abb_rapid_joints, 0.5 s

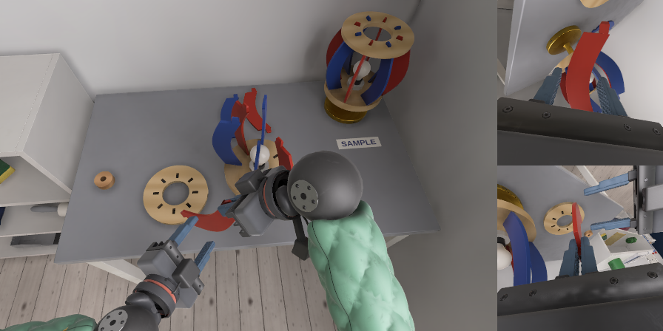R joints 24 16 -45 112 62 -88 -22, 562 128 229, -19 61 -77, -97 3 26, 5. L joints -14 31 -39 130 -45 -66 18, 507 162 154, 89 16 -42, 21 69 69, 55. Torso joints 887. Base. Camera 425 -6 697, 42 28 -86, 55 -84 0
T_ROB_R: MoveAbsJ [24.4,16.3,-45.4,111.9,61.8,-88.3,-22.2], vmax, fine, tool0;
T_ROB_R: g_MoveTo 5.4;
T_ROB_L: MoveAbsJ [-14.1,30.5,-39.3,129.6,-44.8,-66.5,17.6], vmax, fine, tool0;
T_ROB_L: g_MoveTo 55.1;
Set_torso [886.9];
Set_base [0.0,0.0,0.0];

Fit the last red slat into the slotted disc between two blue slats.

T_ROB_R: MoveAbsJ [26.9,19.4,-43.9,113.3,65.7,-92.2,-26.7], vmax, fine, tool0;
T_ROB_R: g_MoveTo 4.6;
T_ROB_L: MoveAbsJ [-15.4,38.3,-38.1,134.9,-38.7,-67.6,12.5], vmax, fine, tool0;
